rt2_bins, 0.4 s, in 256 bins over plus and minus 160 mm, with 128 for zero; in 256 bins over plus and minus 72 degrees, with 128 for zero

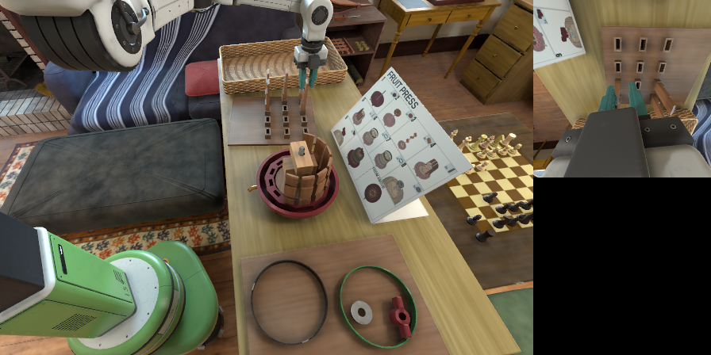R 866 93 205, -1 0 -100, -92 39 0, 26. Base. Camera 330 -452 705, 32 48 -82, 82 -57 -1

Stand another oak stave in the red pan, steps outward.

0 166 165 121 128 128 111 185 128 128 128
